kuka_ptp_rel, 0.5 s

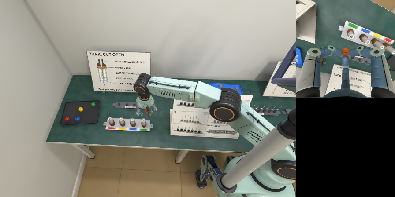R joints -68 52 48 -10 78 -9, 242 612 167, 0 -1 -100, 20 98 -1, 14, tips 0 -17 133, 14 9 132, -9 5 133. Torso joints 218. Base. Camera -206 568 996, 54 3 -84, 4 -100 -2

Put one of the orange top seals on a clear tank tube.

PTP_REL {A1 -1.20, A2 3.35, A3 2.64, A4 -0.36, A5 -5.71, A6 2.25}
GRIP(0.0)
SET_middle({middle_x -0.3, middle_y 1.3, middle_z 0.8})
